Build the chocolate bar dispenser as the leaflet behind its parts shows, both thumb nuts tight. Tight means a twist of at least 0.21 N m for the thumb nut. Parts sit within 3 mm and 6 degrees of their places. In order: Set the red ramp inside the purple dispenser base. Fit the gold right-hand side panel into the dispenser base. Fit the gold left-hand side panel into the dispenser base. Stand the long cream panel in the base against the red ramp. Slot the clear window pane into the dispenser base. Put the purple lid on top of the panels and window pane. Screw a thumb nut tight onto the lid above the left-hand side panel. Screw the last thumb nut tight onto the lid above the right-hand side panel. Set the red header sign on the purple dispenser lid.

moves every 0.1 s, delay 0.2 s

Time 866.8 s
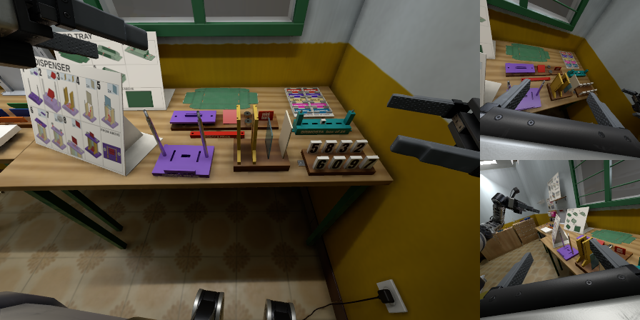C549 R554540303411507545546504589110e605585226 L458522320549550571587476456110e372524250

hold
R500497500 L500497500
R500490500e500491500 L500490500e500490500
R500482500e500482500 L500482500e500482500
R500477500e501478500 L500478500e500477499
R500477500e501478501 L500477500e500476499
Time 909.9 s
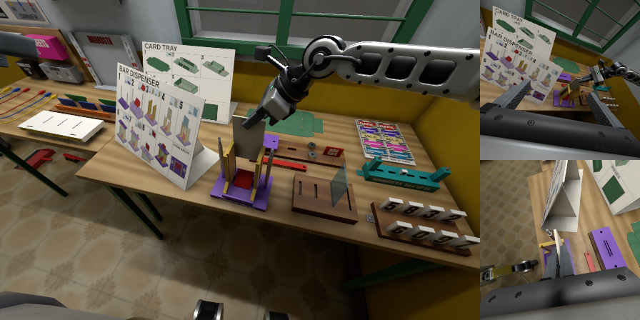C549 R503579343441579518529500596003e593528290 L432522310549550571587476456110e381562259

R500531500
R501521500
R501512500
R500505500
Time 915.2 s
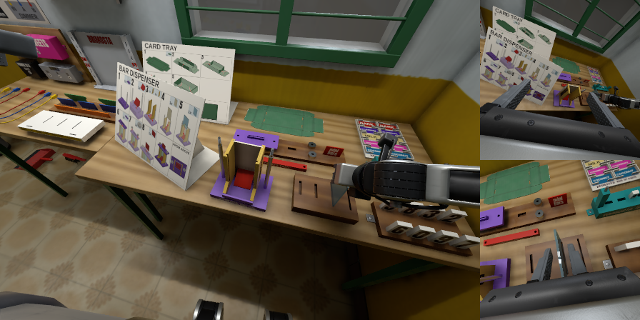C549 R571605325514579560597500477030e622534259 L432522310549550571587476456110e381561259

hold
hold
hold
hold
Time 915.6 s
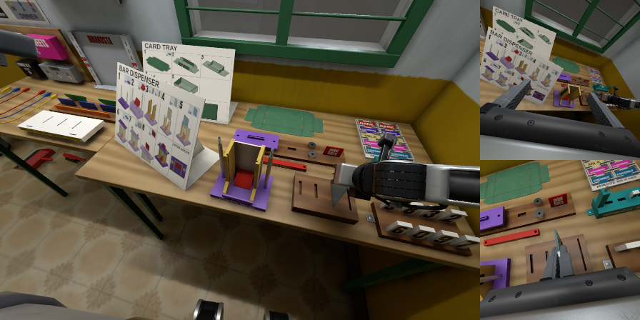C549 R571605325514579560597500477003e622534259 L432522310549550571587476456110e381561259

hold
R500486500
R500471500
R498459500500499500500
R495452501500497499500e503478494
R489449502500494500500
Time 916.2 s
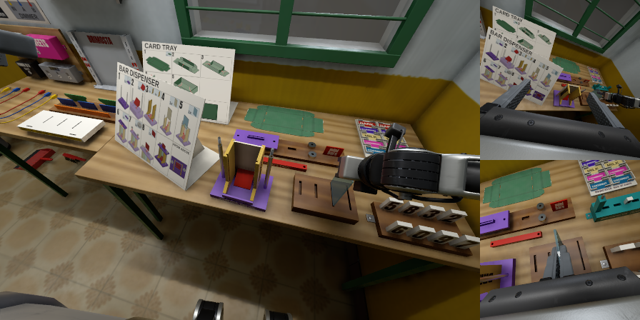C549 R571594325514579560597500477003e623530257 L432522310549550571587476456110e381561259

R483450502500491500500
R477455503500487500500
R472460504500483500500
R470467504500482500500e495485506
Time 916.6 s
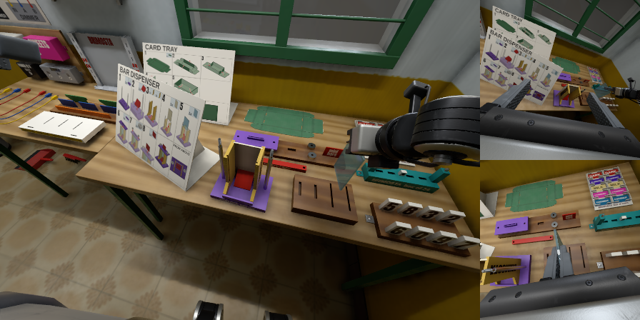C549 R564574326506579561600500491003e623523256 L432523310549550571587476456110e382563259

R469474503500482500500e493485508
R469480503500482500500e493488509
R469484503500481500500
R469488503500481500500
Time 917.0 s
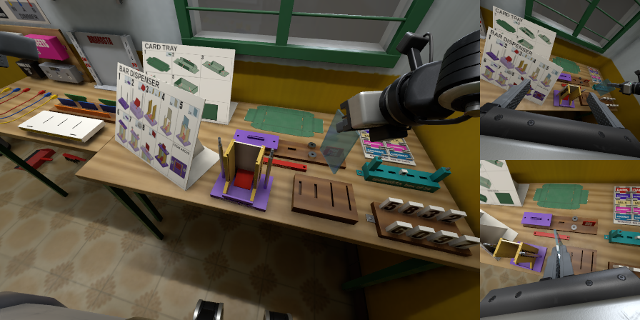C549 R550561327489579560598500519003e620515260 L432522310549550571587476457110e381562259

R470490503501482501500
R470492503500482501500
R469493502500482500500
R469494502500482500500e488495515
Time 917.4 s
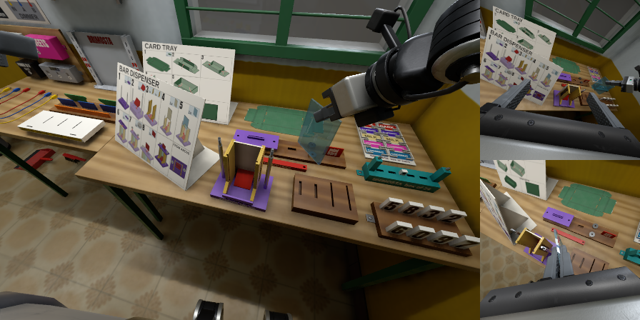C549 R537556328472579555589500546003e616514265 L432522310549550571587476456110e381562259

R470495502500482500500e489496514
R470496502500482500500e489499515
R470497501500482501500e487501516
R470498501501482501500
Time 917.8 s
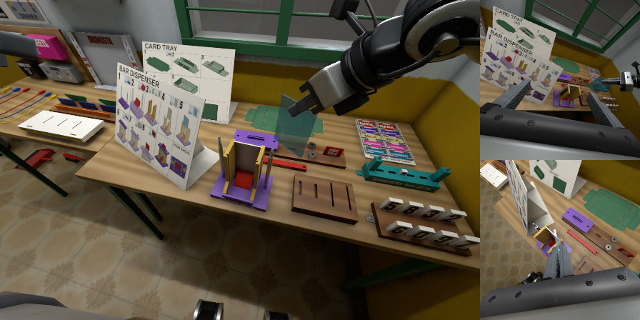C549 R523554329458579545573500568003e611512272 L432522310549550571587476456110e381562259

R471499501501482500500
R471501501500482500500
R471504501500482500500
R473509501500483500500
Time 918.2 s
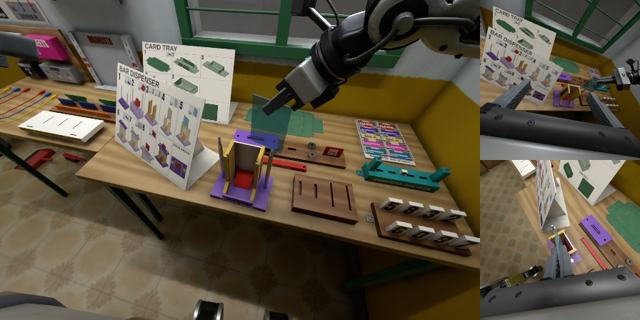C549 R510553329447579532552500586003e604514280 L432522310549550571587476456110e381562259

R476514501500485500500
R483520500500489500500
R491522500500494500500
R497515500
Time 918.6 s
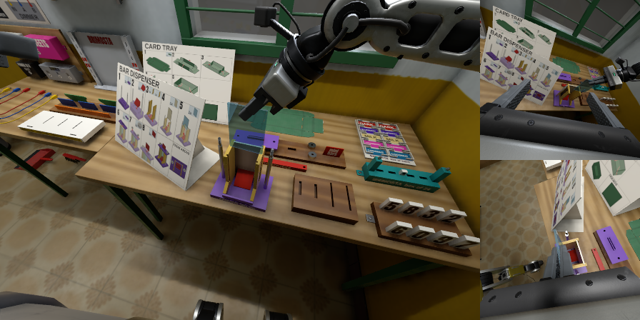C549 R500560330442579519531500595003e596519287 L432522310549550571587476457110e381562259

hold
hold
hold
hold
R500500500
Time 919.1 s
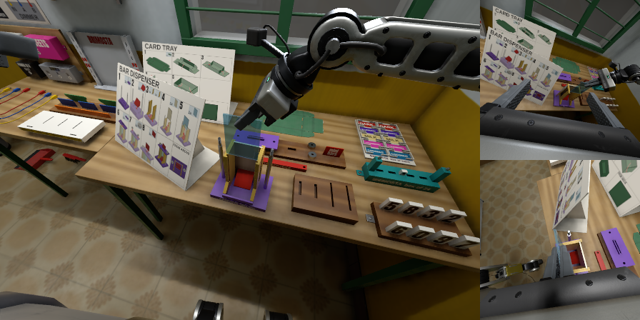C549 R499563330442579518530500596003e596521288 L432522310549550571587476456110e381562259

R500502499
R500503499
R500504500500500501500
R500505500
R500506500
R500505500
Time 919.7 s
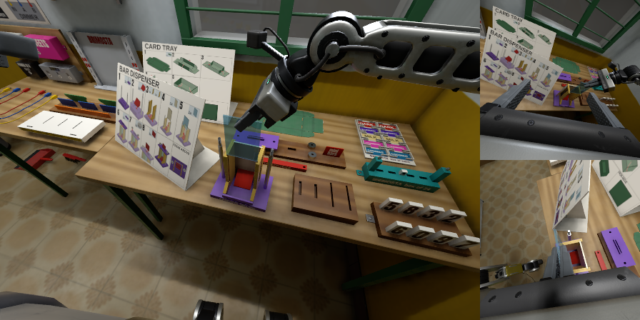C549 R499565329441579518530500595003e596523288 L432522310549550571587476456110e381562259

R500505500
R500504500
hold
hold
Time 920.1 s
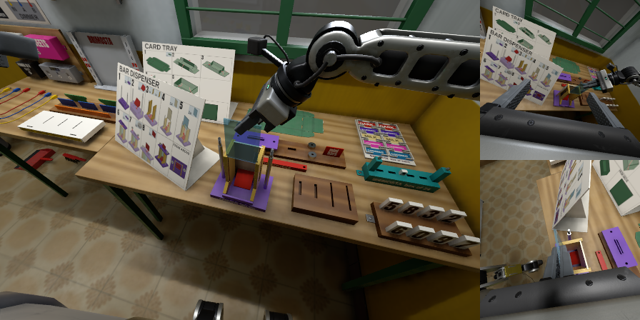C549 R499567330441579518530500595003e596523288 L432522310549550571587476456110e381562259

hold
R500511500
R500523500e499506501
R500531500e500512501
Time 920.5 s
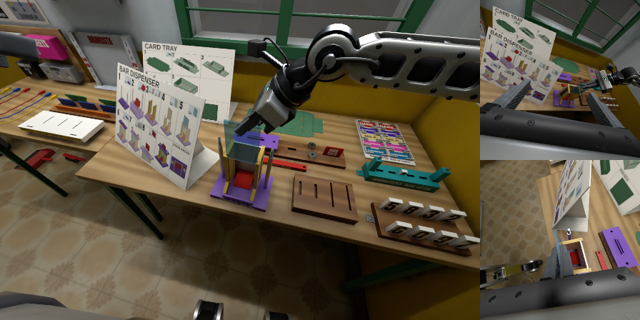C549 R499568330441579518530500595003e596524288 L432522310549550571587476456110e381562259

R500535500e500517501
R500538500e499516501
R500537500e498517501
R500530500
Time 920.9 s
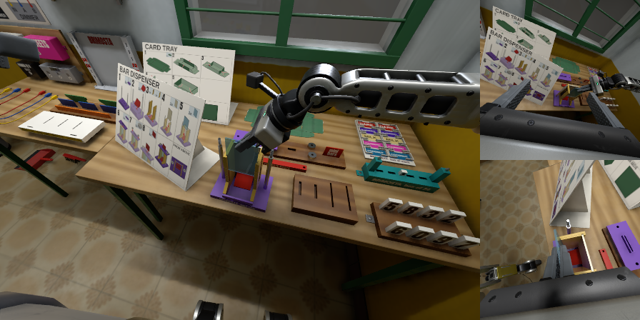C549 R499583330441579518530500596003e596529288 L432522310549550571587476456110e381562259

R501523500
R501515500
R500509500
hold
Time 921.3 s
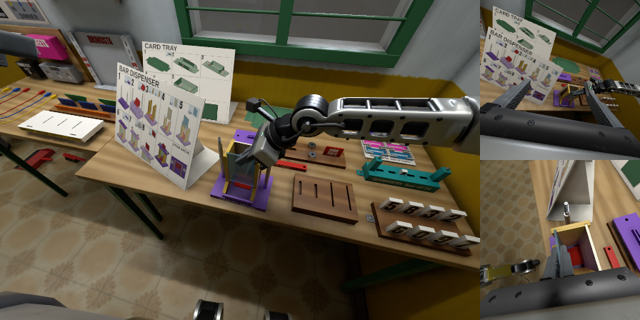C549 R499595330441579518530500596003e595536288 L432522310549550571587476456110e381562259

R500501500
hold
hold
R500501500500500500511
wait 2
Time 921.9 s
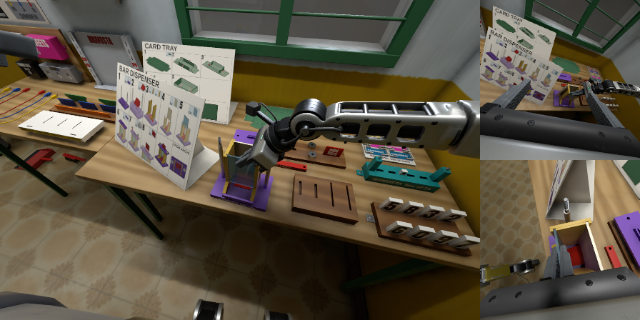C549 R499596330441579518530500596011e595537289 L432522310549550571587476456110e381562259

R500500500
hold
hold
R500492500
R500482500
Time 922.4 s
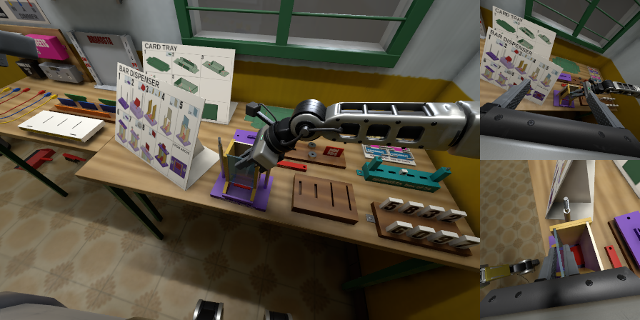C549 R499596330441579518530500596014e595537289 L432522310549550571587476456110e381562259

R500474500
R500470500
R500473500
R500481500
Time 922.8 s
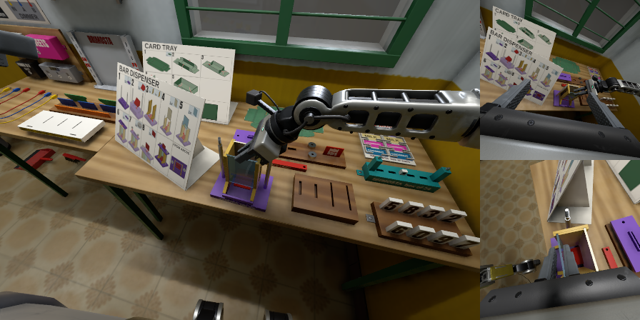C549 R499588330441579518530500596014e595534288 L432522310549550571587476456110e381562259

R500490500
hold
hold
hold
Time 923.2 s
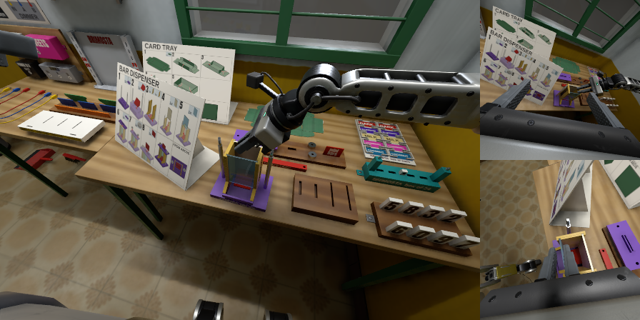C549 R499580330441579518530500596014e596529288 L432522310549550571587476456110e381562259

B504500500
B517500500
B533500500
B543500500
B542500500
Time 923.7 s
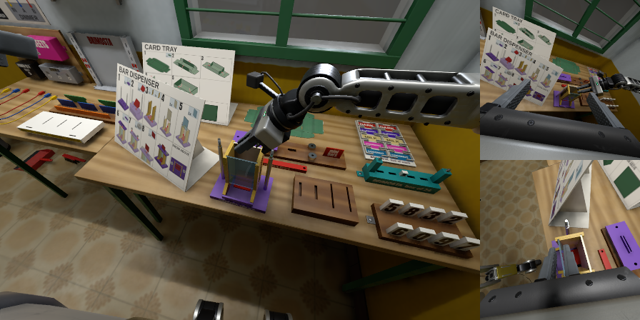C549 R499580330441579519530500596014e596530289 L432522310549549572587476456110e381562260

B532500500
B516500500
hold
hold
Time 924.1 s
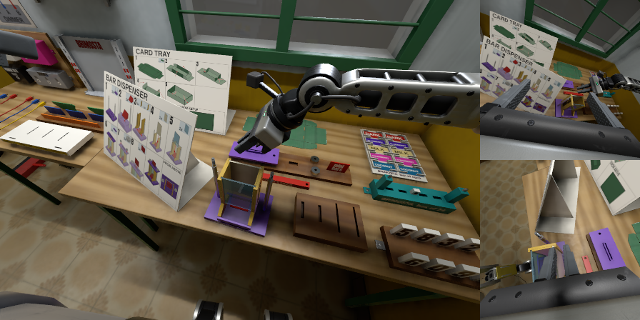C549 R499581329441579518530500596014e596529288 L432522310549550571587476457110e381562259

hold
hold
hold
hold
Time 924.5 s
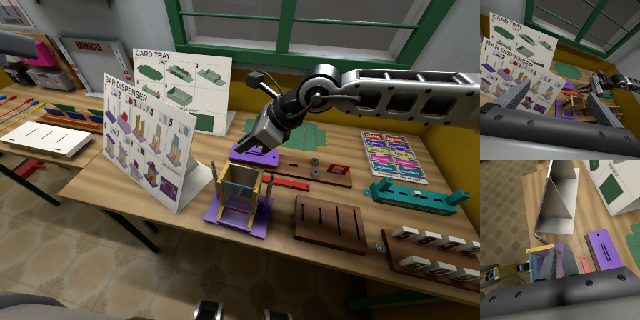C549 R499580330441579518530500596014e596530288 L432522310549550571587476456110e381562259

R503502508
R506505518500499500540
R510512528500498499540
R513520535500498499540
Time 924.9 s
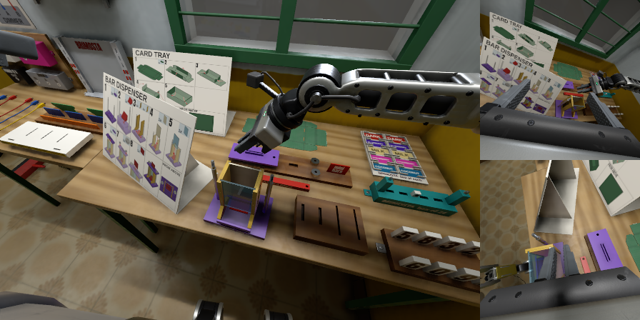C549 R500581332441579518529500596014e595531289 L432522310549550571587476456110e381562259

R513524538500498500540
R514526539500498499540
R513529537500498499513
R512532534
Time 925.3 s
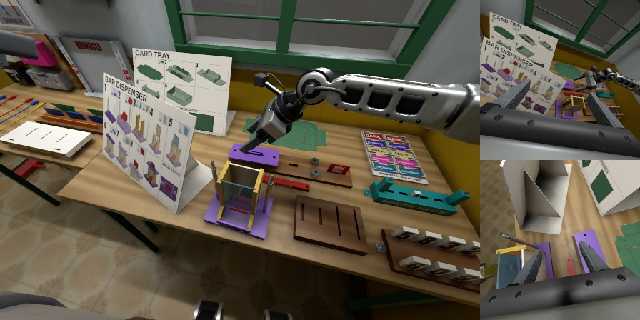C549 R505590347441579516526500597098e590539291 L432522310549550571587476456110e381562259

R510537529500499499500
R508539523501499499500
R505535514
R503526507
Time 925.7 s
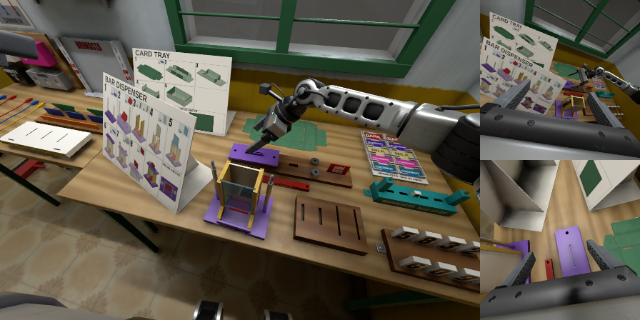C549 R510605361441580514524501597100e578549294 L432522310549550571587476457110e381562259

R502514503
R501505501
hold
hold
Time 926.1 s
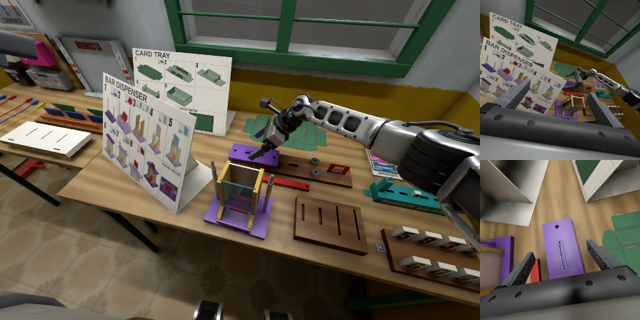C549 R511614364441580514524500597100e575553294 L432522310549550571587476456110e381562259

hold
R500511500
R499522499
R499526499
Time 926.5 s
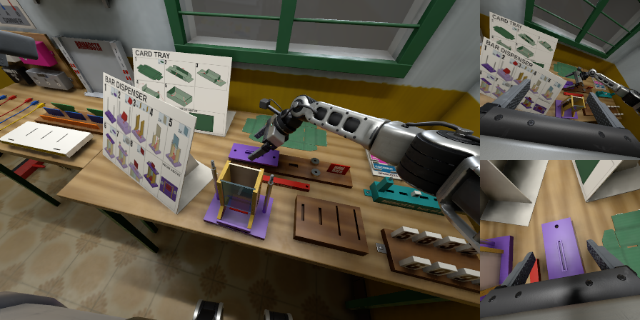C549 R511616364442580514524500597100e574554294 L432522310549550571587476456110e381562259

R500524500
R500515500
hold
hold
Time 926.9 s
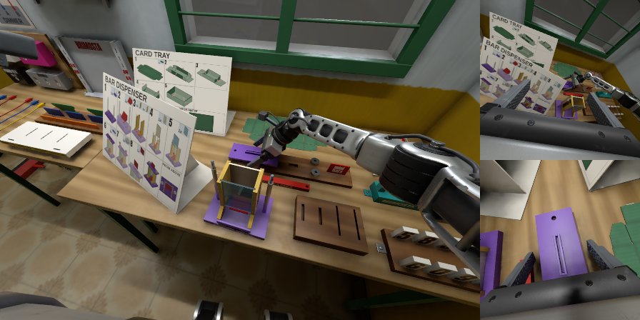C549 R511626364442580514524500597100e570559293 L432522310549550571587476456110e381562259

R500500500500500500460
R501500500500500500460
R500500500499500500460
R500500500500500500490
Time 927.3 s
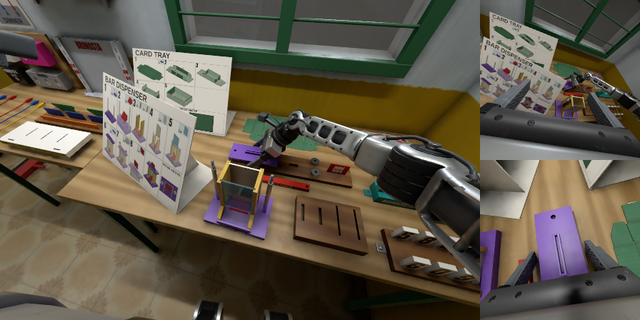C549 R511626364442580514524500597075e570559293 L432522310549550571587476456110e381562259

R500500500500500500490
R500500500500500500490
hold
hold
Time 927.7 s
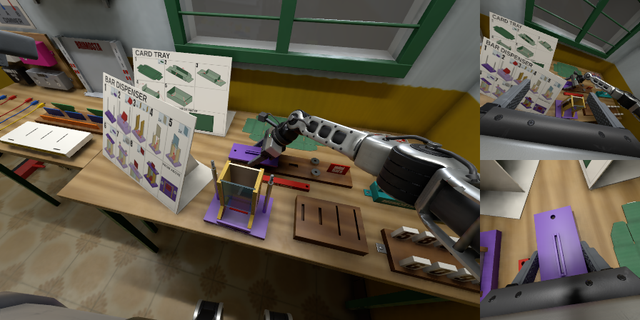C549 R511626364442580514524500597075e569559293 L432522310549550571587476456110e381562259

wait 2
R500486499
R499471496
R497459489
R495455479
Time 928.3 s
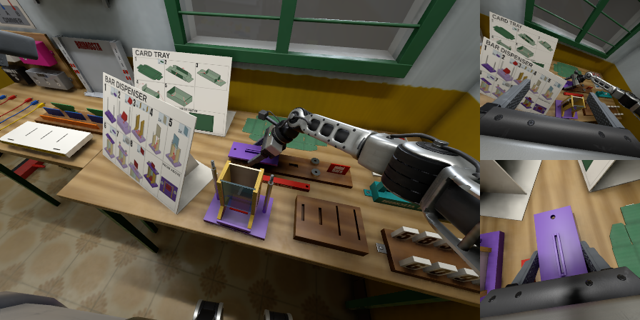C549 R511620363442580515524500597075e574556293 L432522310549550571587476456110e381562259

R493455472500501500500
R491458467e530469494
R490460464499501500500
R490462463499501500500
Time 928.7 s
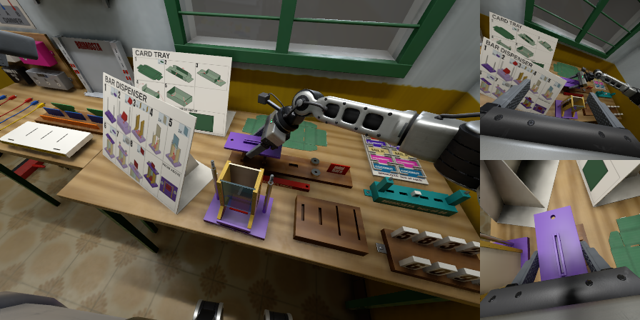C549 R508603354442580516525499597075e585547292 L432522310549550571587476456110e381562259

R490464461499501501500
R490465460500501501500
R489468459500501500500
R488472458499502500500
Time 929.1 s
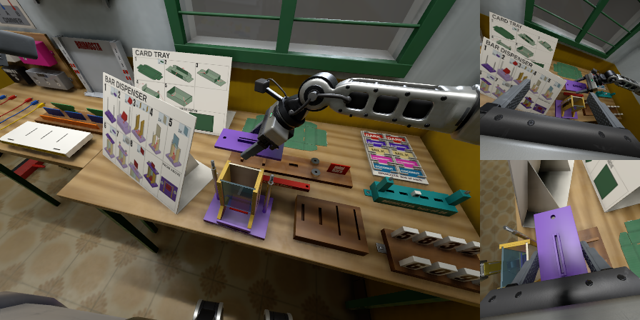C549 R504585335442580517527500596075e596532288 L432522310549550571587476456110e381561259

R489483461
R492496468500501500500
R495510480
R497518491
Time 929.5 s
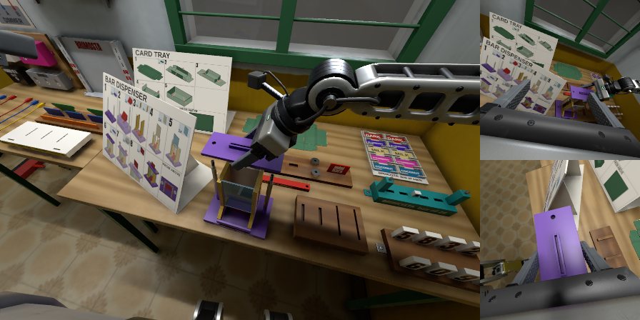C549 R499577318443580518529500596075e599526286 L432522310549550571587476456110e381561259

R499514496
hold
R500500500
hold
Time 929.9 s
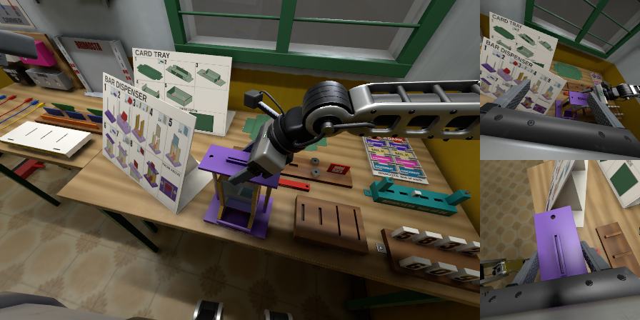C549 R499582315443580518530500596075e599528286 L432522310549550571587476456110e381561259

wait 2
R500500500
R500501501
R500503501e498498501
R500505500
R500505500
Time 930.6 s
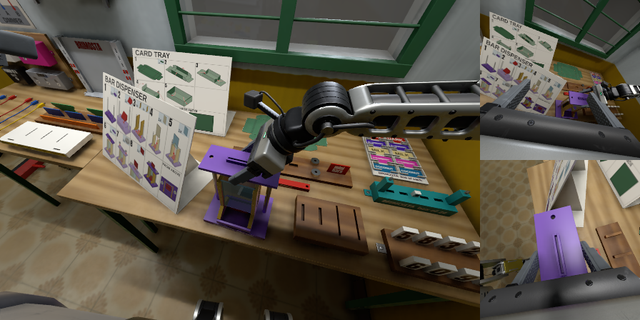C549 R499583316443580518529500596075e599528286 L432522310549550571587476456110e381561259

R500505500
R500505500
R500506500
R500505500
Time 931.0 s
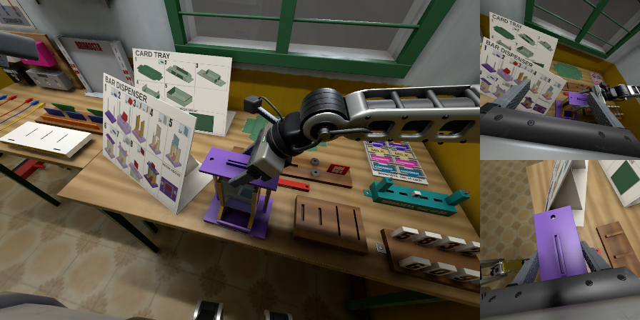C549 R499585316443580518529500596075e598529286 L432522310549550571587476456110e381562259

R500505500
R500505500
R501506500
R501505500
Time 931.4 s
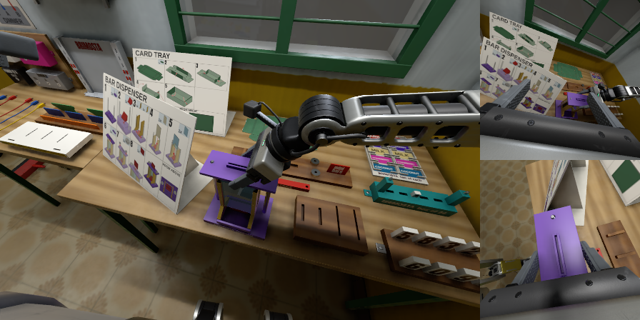C549 R498588316443580518529500596075e598531287 L432522310549550571587476456110e381562259

R500505500
R500505500
R500505500
R500504500
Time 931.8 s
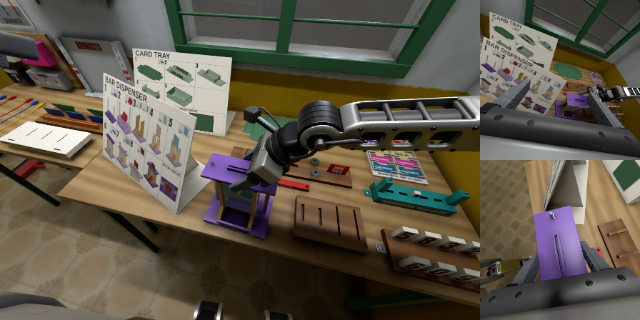C549 R499590316443580518529500596075e598532287 L432522310549550571587476456110e381562259

hold
hold
R500500500
hold
hold
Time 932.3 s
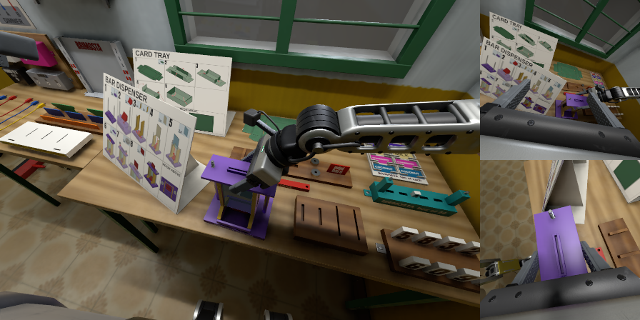C549 R499591316443580518529500596075e598533287 L432522310549550571587476456110e381562259

hold
R500500500500500500517
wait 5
R500487500
R501474500
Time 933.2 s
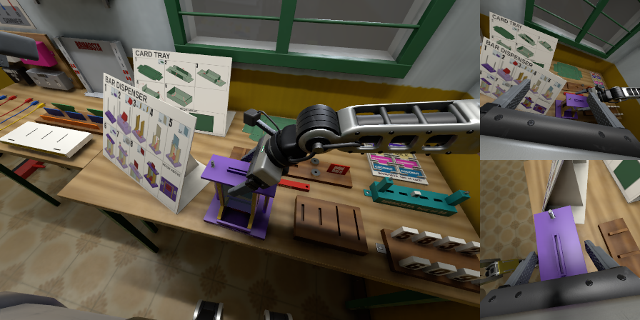C549 R499591316443580518529500596092e598533287 L432522310549550571587476456110e381562259

R506467502500497498500
R511467504501493497500
R519476508502489495500
R526489510502486492460
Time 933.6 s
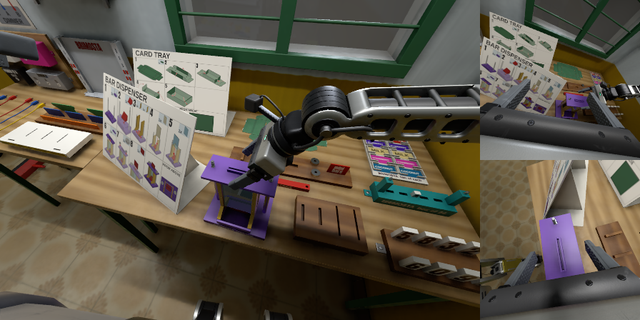C549 R500582316443581517528499596092e599528286 L432522310549550571587476456110e381562259

R528500512502485491460
R529507513503485492462
R530512512503484492500
R530514512503484491500
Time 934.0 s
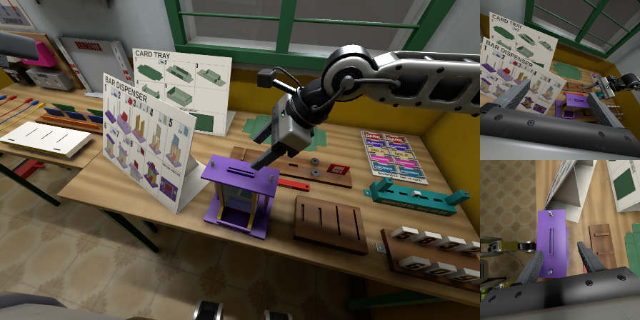C549 R511576321451587508506494600052e603525283 L432522310549550571587476456110e381562259

R530516513503484491500
R530518513503484491500
R530519513503484491500e500501500
R530520513503484491500
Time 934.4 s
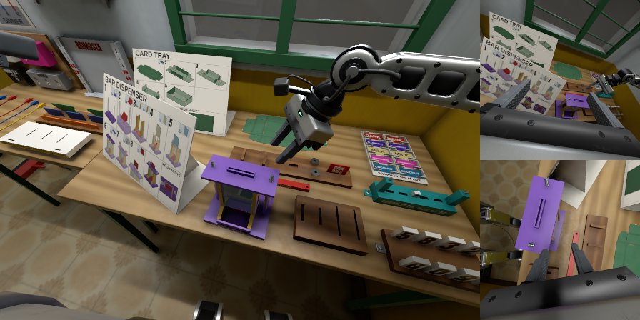C549 R525583327461592501480490598044e604528282 L432522310549550571587476456110e381562259

R530520513503484491500
R531521513503484491500
R531522513503484491500
R530523513503484491500
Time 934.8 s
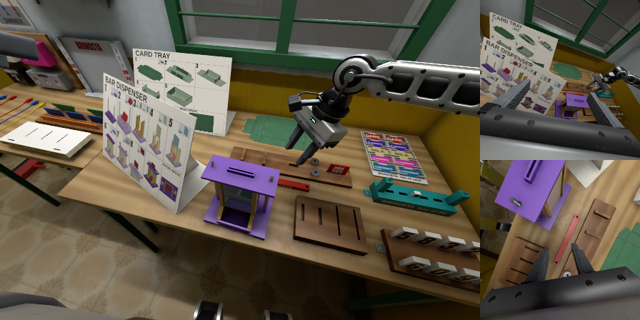C549 R538592332474596497456490589044e603529283 L432522310549550571587476456110e381562259

R530523514504484491500
R530524514503484491500
R530526514503484491500
R529528514503485492500
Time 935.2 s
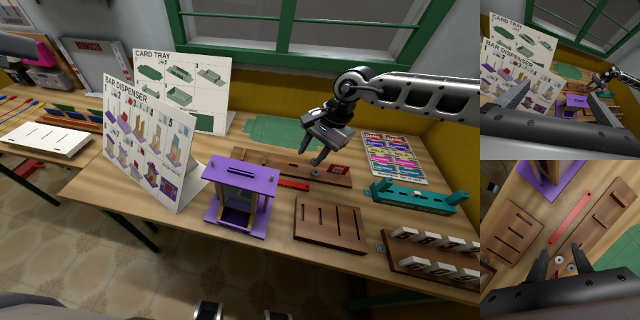C549 R552602338487599497434494575044e601532284 L432522310549550571587476456110e381562259

R523527511503488494500
R515524507502492495500
R507514503501496497500
R502504501
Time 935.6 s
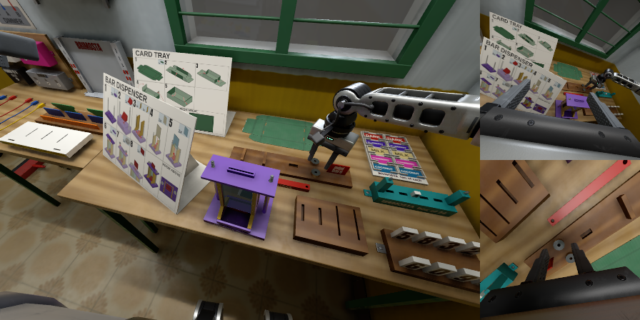C549 R562612343498600499421499562044e600536285 L432522310549550571587476456110e381562259

hold
hold
hold
R500511500
R501523501
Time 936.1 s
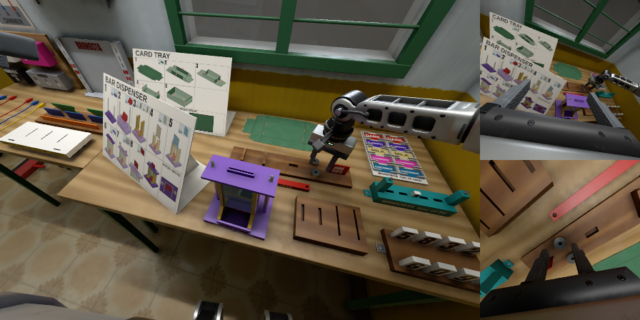C549 R564616344500600500419500559044e599538286 L432522310549550571587476456110e381562259

R500527501
R500523500
R500514499
hold
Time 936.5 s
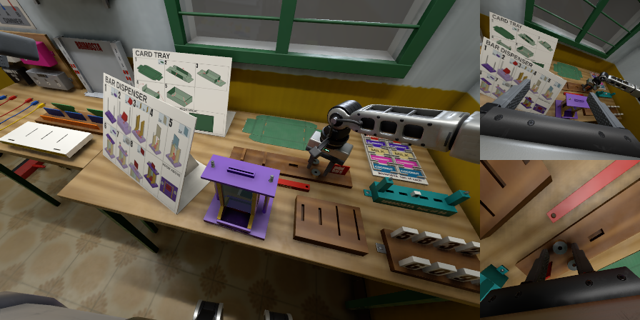C549 R564625345500600500419500559044e596543286 L432522310549550571587476456110e381562259

hold
R500500500500500500460
R500500500500500500460
R500500500500500500460
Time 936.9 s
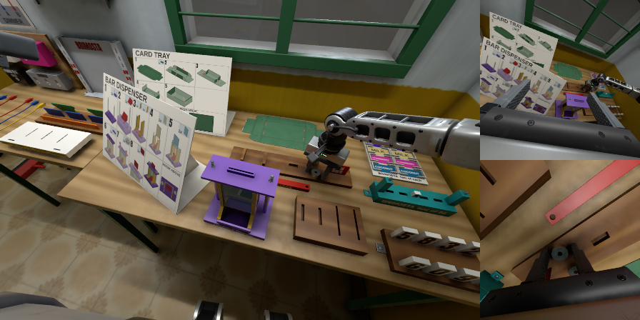C549 R564627344500600500419500559044e596544286 L432522310549550571587476456110e381562259

R500500500500500500490
R500500500500500500490
R500500500500500500490
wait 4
R499490500
R496479499500501500500
R486470496500502500500e504481500
